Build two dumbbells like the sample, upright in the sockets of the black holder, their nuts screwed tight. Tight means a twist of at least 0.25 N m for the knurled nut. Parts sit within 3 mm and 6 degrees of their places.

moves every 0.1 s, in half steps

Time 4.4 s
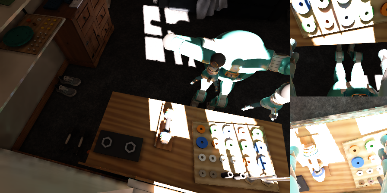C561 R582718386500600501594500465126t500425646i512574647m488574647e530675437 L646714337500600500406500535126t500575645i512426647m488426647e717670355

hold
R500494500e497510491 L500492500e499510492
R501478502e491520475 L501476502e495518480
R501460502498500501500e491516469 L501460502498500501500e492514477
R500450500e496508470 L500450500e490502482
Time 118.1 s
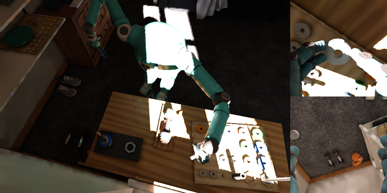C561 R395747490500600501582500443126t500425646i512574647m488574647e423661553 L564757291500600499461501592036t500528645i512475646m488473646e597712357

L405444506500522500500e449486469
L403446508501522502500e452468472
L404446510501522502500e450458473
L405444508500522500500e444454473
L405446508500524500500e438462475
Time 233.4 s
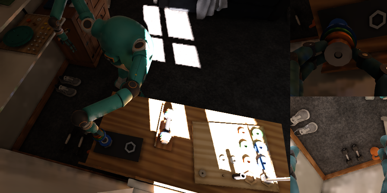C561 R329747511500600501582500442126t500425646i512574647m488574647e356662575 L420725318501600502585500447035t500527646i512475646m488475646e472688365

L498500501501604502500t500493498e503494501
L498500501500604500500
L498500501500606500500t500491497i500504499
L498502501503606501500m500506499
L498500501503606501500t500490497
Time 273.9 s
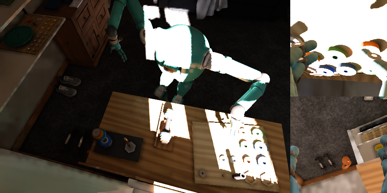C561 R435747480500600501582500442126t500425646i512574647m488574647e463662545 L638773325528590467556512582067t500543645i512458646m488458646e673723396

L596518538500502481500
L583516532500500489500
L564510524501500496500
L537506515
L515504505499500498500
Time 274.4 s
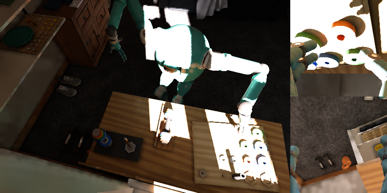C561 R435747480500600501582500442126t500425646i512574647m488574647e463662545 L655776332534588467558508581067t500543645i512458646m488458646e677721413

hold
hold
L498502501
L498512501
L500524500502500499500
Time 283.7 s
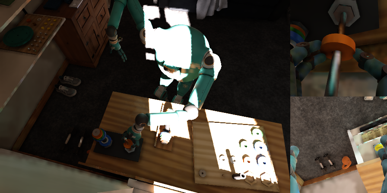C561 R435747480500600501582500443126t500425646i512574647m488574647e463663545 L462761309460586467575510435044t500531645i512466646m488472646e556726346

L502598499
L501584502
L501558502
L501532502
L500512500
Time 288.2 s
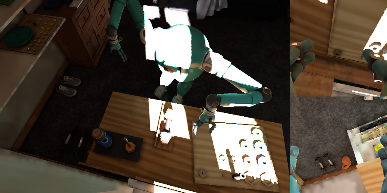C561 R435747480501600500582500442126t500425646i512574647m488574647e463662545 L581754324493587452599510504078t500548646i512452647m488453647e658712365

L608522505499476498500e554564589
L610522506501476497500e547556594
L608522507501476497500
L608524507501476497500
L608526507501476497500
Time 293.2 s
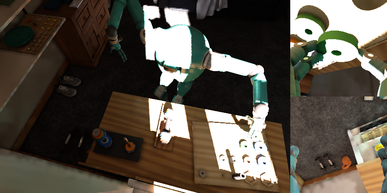C561 R435747480500600501582500442126t500425646i512574647m488574647e463663545 L664771319521588457584506554054t500536645i512462647m488467646e675729415

L409466451498516501500
L409468451498518501500
L409468451498520501500
L408468454500520500500
L406468455500520500500
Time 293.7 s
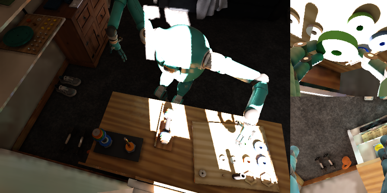C561 R435747480500600501582500443126t500425646i512574647m488574647e463663545 L642763307515588454591506541054t500536645i512462647m488467646e672724394

L405468457501522502500
L405468459499522503500
L405468463498520501500
L403468466498520501500
L401468467498522501500e459458432
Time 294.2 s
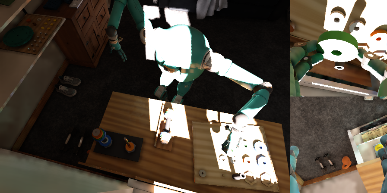C561 R435747480500600501582500443126t500425646i512574647m488574647e463663545 L613754295504587452598507521054t500536645i512462647m488467646e664715374

L400468469500520500500e459452436
L400466474501520502500
L402468479501520502500
L412470484498518501500
Re501500502 L423474487498516501500e456500460
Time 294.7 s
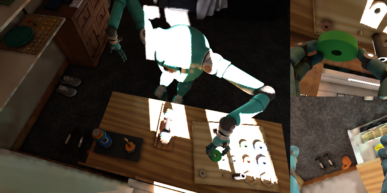C561 R435747480500600501582500442126t500425646i512574647m488574647e463663545 L587746288496587452600506503054t500536645i512462647m488467646e651699357

L424476488499516503500e453548457
L409472489499520503500e439558452
L398468493499522503500
L391464498498520501500e419520450
L394466501500520500500e418512454
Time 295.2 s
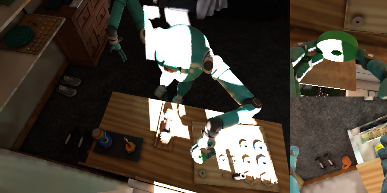C561 R435747480500600501582500442126t500425646i512574647m488574647e462662545 L562739285487587453599507486054t500536645i512462647m488467646e634710344

L396462505498522501500e414512460
L397464508498520501500e414508466
L396464511498520501500
L397468515498520501500
L398466519499520503500
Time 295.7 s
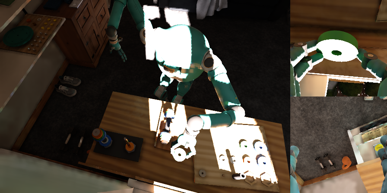C561 R435747480500600501582500443126t500425646i512574647m488574647e463663545 L533730288479587455594506467054t500536645i512462647m488467646e610712335

L399466520501520502500
L400468522498522501500
L399468527498522501500
L400468529498520501500
L402468530498520501500
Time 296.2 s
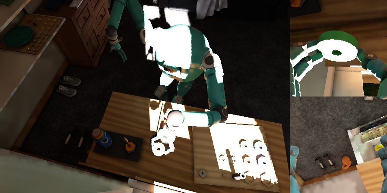C561 R435747480500600501582500443126t500425646i512574647m488574647e463663545 L505722294470587460586506450054t500536645i512462647m488467646e586708334

L401468532500520500500
L402468534500518500500
L402468534499516503500
L402470534499512503500
L404468536498508501500
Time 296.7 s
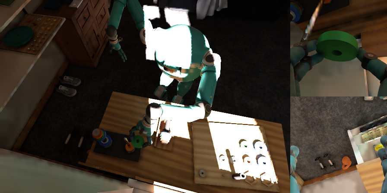C561 R435747480500600501582500443126t500425646i512574647m488574647e463663545 L478714303464587465577507437054t500536645i512462647m488467646e562700339

L410470534498506501500
L427476528
L452484519500502500500
L477490508
hold
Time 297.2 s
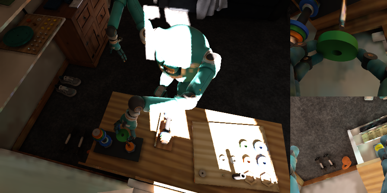C561 R435747480500600501582500443126t500425646i512574647m488574647e463663545 L461709309463587466575506434054t500536645i512462647m488467646e546692348

hold
hold
L504516501501500502500
L508534499499500504500
L509542497499500504500
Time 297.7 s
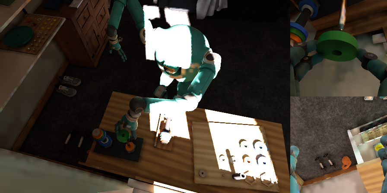C561 R435747480501600501582500443126t500425646i512574647m488574647e463663545 L462713309462586466575507434054t500536645i512462647m488467646e549696346

L506538498499500504500
L503532501501500504500
L501524502
L500524500501500502500
L500534500
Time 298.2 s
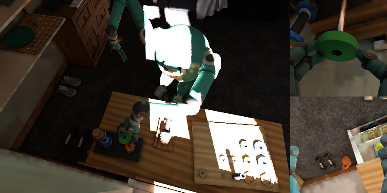C561 R435747480500600501582500442126t500425646i512574647m488574647e463663545 L462722308460585466575509434054t500536645i512462647m488467646e552703344

L500544500
L501556502
L501574502
L501590502e518548498
L503600501e517550500
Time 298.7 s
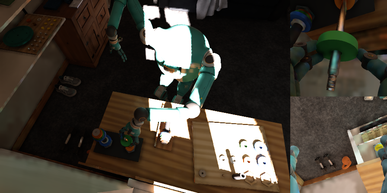C561 R435747480501600501582500443126t500425646i512574647m488574647e463663545 L462741308460585466575509434054t500536645i512462647m488467646e555714343

L503598501e515552505
L501598502e512552509
L501598502e510550509
L501592502e507544513
L501578502
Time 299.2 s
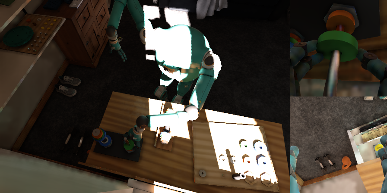C561 R435747480500600501582500443126t500425646i512574647m488574647e463663545 L462768308460585466575509434054t500536645i512462647m488467646e558728346

L501554502
L501532502
L501510502
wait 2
L501500502
L501502502
L500498500
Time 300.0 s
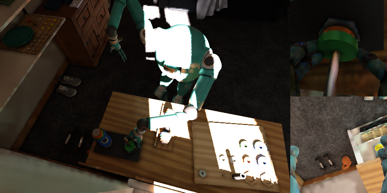C561 R435747480500600501582500443126t500425646i512574647m488574647e463663545 L462777308460585466575509434054t500536645i512462647m488467646e558732347

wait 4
L501498502
Lt500476494i500524495m500517496
L500500500t500488498i500512498m500508498
Lt500501500i500499500m500499500
Lt500502500i500498500m500498500
Lt500503500i500498500m500497500
Lt500503500i500497500m500495500
Lt500508500i500492500m500489500
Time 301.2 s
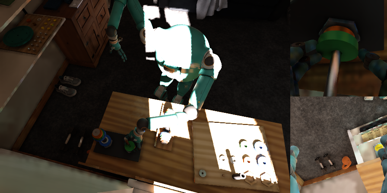C561 R435747480500600501582500442126t500425646i512574647m488574647e463663545 L462777308460585466575509434063t500541645i512458647m488463646e558731347

Li500494500m500490500
Li500497500
hold
hold
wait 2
L508490506
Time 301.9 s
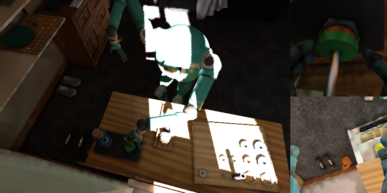C561 R435747480500600501582500443126t500425646i512574647m488574647e463663545 L462777308460585466575509434075t500547645i512454647m488455646e558731347

L520474514
L543462519500496500500
L570454518503494501500
L589462507506488500500
L599474487510482499500
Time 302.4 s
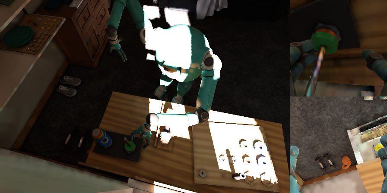C561 R435747480501600500582500443126t500425646i512574647m488574647e463663545 L479767312462586465579511440075t500547645i512454647m488455646e572732342

L601490469514476497500
L601500456516470499500
L598508453516468499500
L598510453515468499500
L597508456515470499500
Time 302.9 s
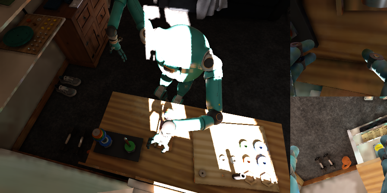C561 R435747480501600500582500443126t500425646i512574647m488574647e463663545 L507767300471590468592518466075t500547645i512454647m488455646e592732339

L599508455514468497500
L599510457514468497500
L601510461515468499500
L602508464515468499500
L603508466514468497500
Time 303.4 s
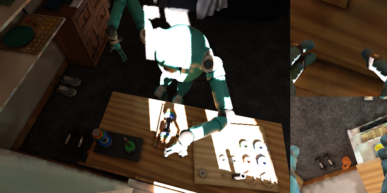C561 R435747480500600500582500443126t500425646i512574647m488574647e463663545 L535770290481595474598519498075t500547645i512454647m488455646e608730340

L604510470514468497500
L603510475514468497500
L605510478514468497500e555480513
L606510482512468498500
L607508484511468496500
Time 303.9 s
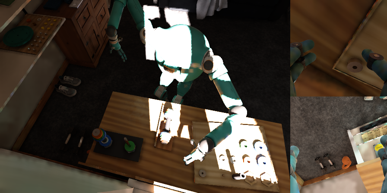C561 R435747480500600500582500442126t500425646i512574647m488574647e463662545 L561772284489597481595516527075t500547645i512454647m488455646e624726343

L606510488513468495500
L607508492514468497500
L608510494512468498500
L609510496511468496500
L608510500513468495500
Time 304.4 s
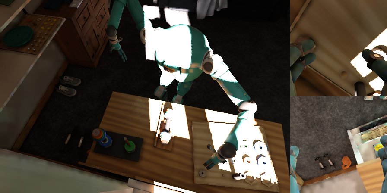C561 R435747480500600500582500443126t500425646i512574647m488574647e462662545 L594775282496600491581508558075t500547645i512454647m488455646e637722349

L607508503511468496500
L608508505511470496500
L608508507509476497500
L606510507506484498500
L593508506503490497500
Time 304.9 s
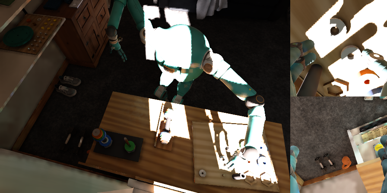C561 R435747480500600500582500443126t500425646i512574647m488574647e462662545 L623777284500600499566501575075t500547645i512454647m488455646e647717355

L569506503501494497500
L539504501
L515502501
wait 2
Lt500499500m500501500
L500504500t500494500i500509500m500506500
